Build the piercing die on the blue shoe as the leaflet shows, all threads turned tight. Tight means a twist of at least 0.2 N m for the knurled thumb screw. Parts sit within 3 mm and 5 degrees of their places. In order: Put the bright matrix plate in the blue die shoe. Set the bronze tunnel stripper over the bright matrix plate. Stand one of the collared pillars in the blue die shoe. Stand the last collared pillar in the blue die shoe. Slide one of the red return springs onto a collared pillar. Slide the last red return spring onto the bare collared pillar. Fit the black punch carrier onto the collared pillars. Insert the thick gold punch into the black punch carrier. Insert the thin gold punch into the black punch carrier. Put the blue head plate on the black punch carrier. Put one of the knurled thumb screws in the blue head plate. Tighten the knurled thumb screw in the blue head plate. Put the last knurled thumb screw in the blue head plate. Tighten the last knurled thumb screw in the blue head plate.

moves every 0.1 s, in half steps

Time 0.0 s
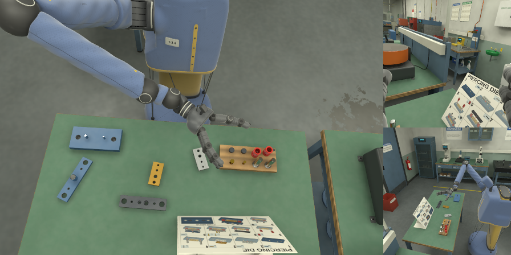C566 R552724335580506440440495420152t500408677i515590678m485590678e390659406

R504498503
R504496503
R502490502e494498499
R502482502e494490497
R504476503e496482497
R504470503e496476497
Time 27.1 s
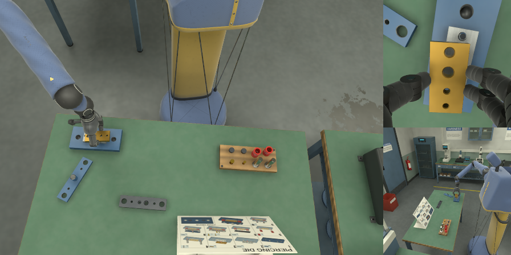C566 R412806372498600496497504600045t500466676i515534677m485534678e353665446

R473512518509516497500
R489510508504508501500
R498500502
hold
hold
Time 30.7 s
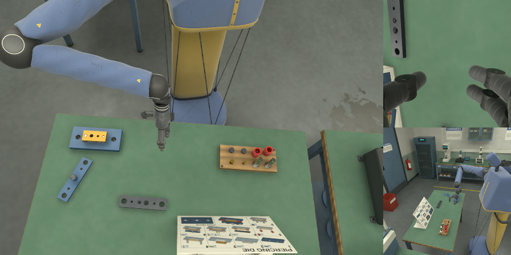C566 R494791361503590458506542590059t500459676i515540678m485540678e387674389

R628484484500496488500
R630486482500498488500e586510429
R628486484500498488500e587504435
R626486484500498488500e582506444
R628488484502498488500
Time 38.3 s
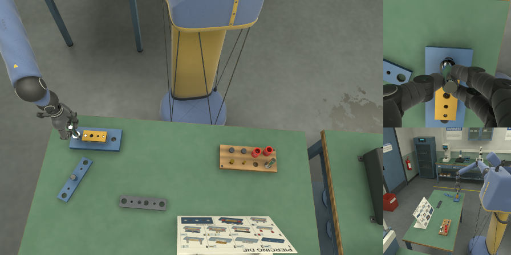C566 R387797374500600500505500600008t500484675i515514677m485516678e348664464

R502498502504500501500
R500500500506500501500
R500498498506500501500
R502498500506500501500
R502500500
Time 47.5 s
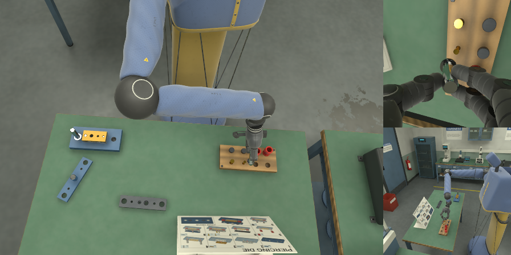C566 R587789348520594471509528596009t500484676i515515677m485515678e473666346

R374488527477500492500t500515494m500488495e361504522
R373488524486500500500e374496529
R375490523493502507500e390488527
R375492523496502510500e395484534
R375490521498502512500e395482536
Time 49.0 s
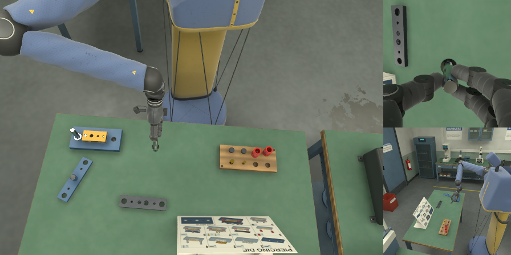C566 R479787365497591459504541591009t500484676i515515677m485515678e383658391

R382502518521502509500
R386502516528502504500
R384506514535502499500
R382510514539500496500e435516617
R391514513533500493500
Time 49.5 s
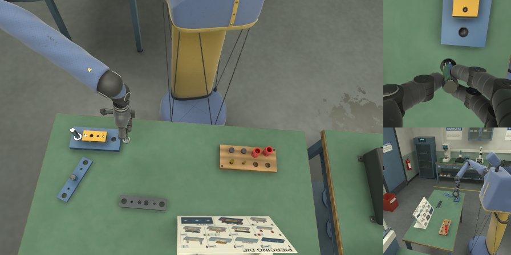C566 R446790370496599486504514599009t500484676i515515677m485515678e361659424

R401520513528500492500
R434524510517500497500
R467524505506500499500
R489512502
hold
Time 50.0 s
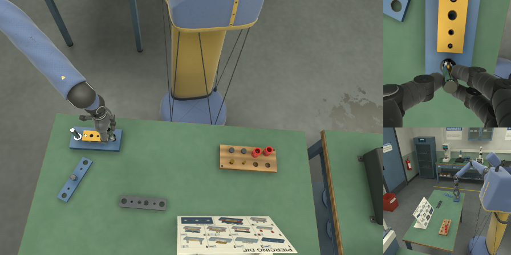C566 R429797372501600500504500600009t500484676i515515677m485516678e356661435

hold
hold
R502496502
hold
R504496501
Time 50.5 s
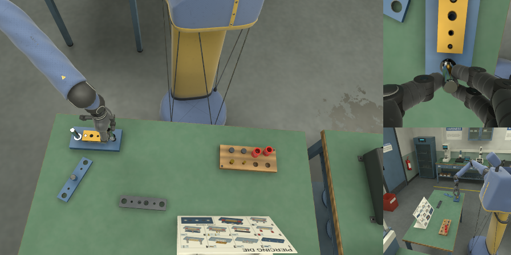C566 R429797372500600500504500600009t500484676i515515677m485516678e356661435

R504494501
hold
hold
R502496502
R502498500502500500500
R502500500506500499500
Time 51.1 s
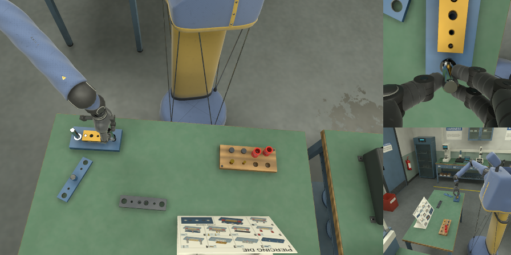C566 R429797372500600500504500600009t500484676i515515677m485516678e357661434

R504500501506500499500
R504500501
R502502502
R501504504
R502506502
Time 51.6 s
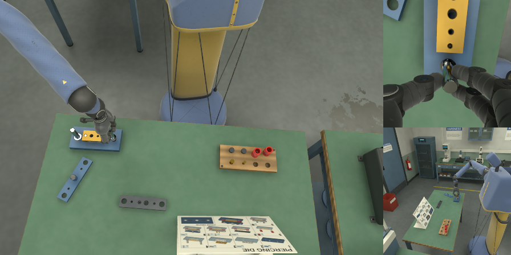C566 R430799372501600503504497600009t500484676i515515677m485516678e358662432

R502508500
R502512502
R502514502
R502512502
R504508503
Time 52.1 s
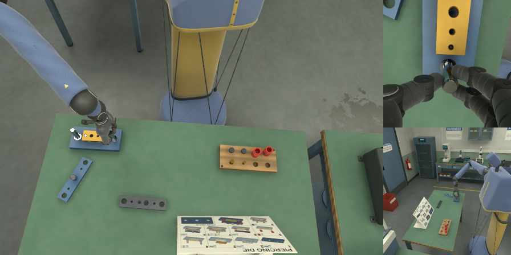C566 R430804371501600503504497600009t500484676i515515677m485516678e358663430

hold
R502496502
hold
hold
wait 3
R501494504
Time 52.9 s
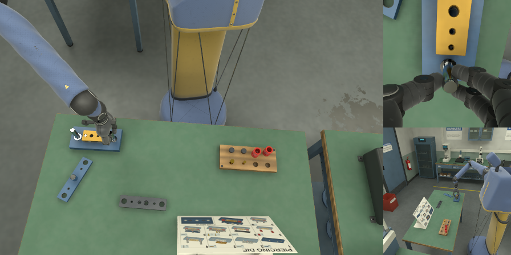C566 R430804371501600503504497600009t500484676i515515677m485516678e359663429

hold
R502494502
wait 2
Rt500507498i500495499m500494498
R502494502t500499500i500499500m500499500
R502492502t500498500i500501500m500501500
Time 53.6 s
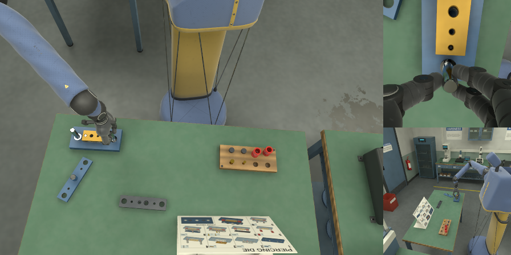C566 R429804371501600503504497600011t500482677i515516678m485516678e358663430

R502488502t500498500i500503500m500503500
R502468502t500497499i500504499m500504499
R506448503t500492500i500508500m500509500
R514446502t500484500i500518500m500518499
R530456501497500504500t500482500i500518500m500519500
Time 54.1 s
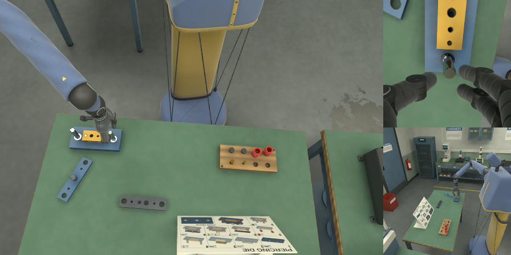C566 R431794372501600502504498600036t500470677i515529678m485529678e357661433

R565464498487500506500i500513500m500513500e515490468
R596474495476500508500t500493500e527494446
R618482496466500509500e538498425
R626486498463500506500
R630488496468500499500
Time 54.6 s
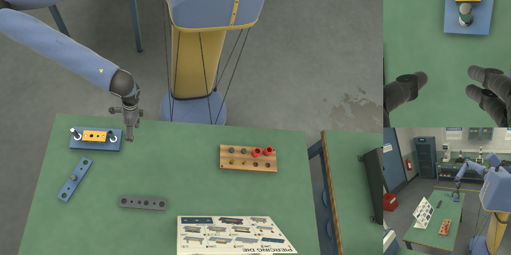C566 R460789369494597476504524597055t500461676i515538678m485538678e367660413

R628492496475498494500e566514405
R629494494481498491500e575510400
R629496494487498490500
R629498492490498488500
R629498494490498486500e579524425
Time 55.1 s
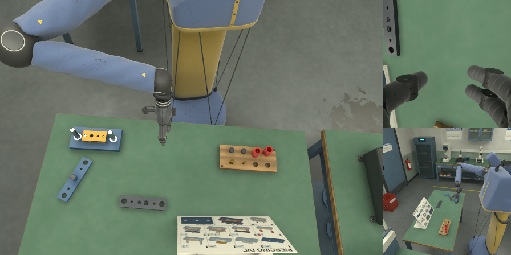C566 R496788366503592462506538592055t500461676i515538678m485538678e392664383

R628500496492498485500e585520435
R629500494496496485500e584518440
R631500492500496488500e586522441
R629502492502498488500e585524449
R629504492502498488500e584526457
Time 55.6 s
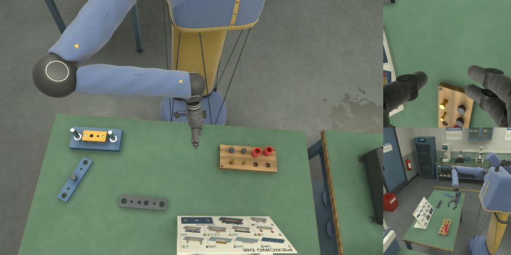C566 R532789363515591461509539592055t500461676i515538678m485538678e421669363

R629506492502496488500e583524463
R627506492502496488500e584522469
R627506492506498491500
R627506490514498498500
R627508488523498506500
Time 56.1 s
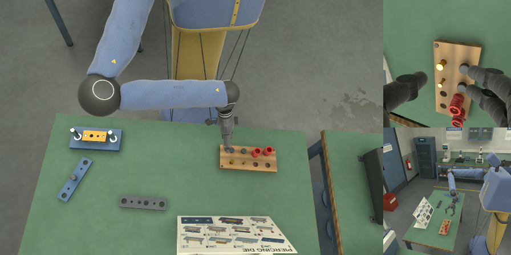C566 R567792360520593469508530595055t500461676i515538678m485538678e451674351

R626512488528500513500e627520478
R617512488531500519500
R613514492531500521500
R611518491527500521500
R590524494520500517500e629504504
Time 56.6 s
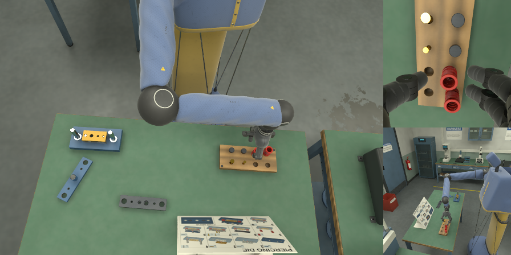C566 R598798357503600497506503600055t500460676i515538678m485538678e491678347

R561526498511500510500e590498506
R533518499e544504505
R510506500e514504502
hold
hold
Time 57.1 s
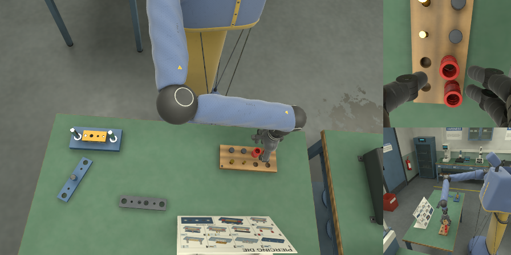C566 R604801357500600500505500600055t500460676i515538678m485538678e504677348

R501500504500500500500
hold
R502502502t500505500i500496500m500495500
R500512502
R497524504t500505500i500496500m500495500
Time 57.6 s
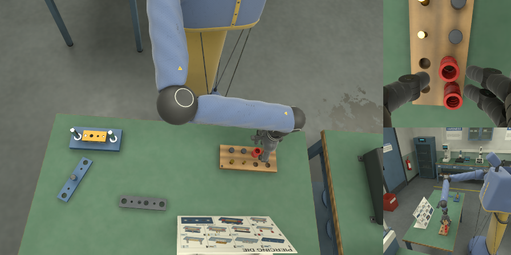C566 R604803357500600500505500600048t500464677i515535678m485535678e504678348

R497532506t500505500i500496500m500495500
R499532504t500505500i500496500m500495500
R502528502t500505500i500496500m500495500
R502522502t500505500i500496500m500495500
R502512502t500505500i500496500m500495500
